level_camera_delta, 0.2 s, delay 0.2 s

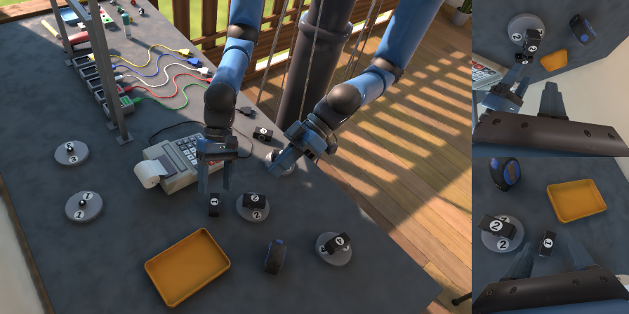R 13 734 491, 0 78 -63, -87 -31 -39, 62. L 150 639 481, -64 59 -50, 27 -43 -86, 0. Base. Camera 1678, 7 78 63, 100 -9 0

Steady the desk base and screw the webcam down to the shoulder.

R499497495522424549500 L500500499500500500501 B500500500
